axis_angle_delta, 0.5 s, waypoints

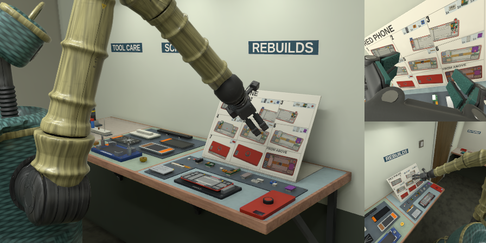R 772 -201 197, 78 28 -56, -14 -79 -59, 112. Camera -222 -1063 494, 61 76 -23, 77 -63 -4

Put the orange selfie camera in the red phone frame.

position: -1.4 2.7 -0.4; rotation: 0.25 0.56 -0.79 16.4; gripper: 11.2
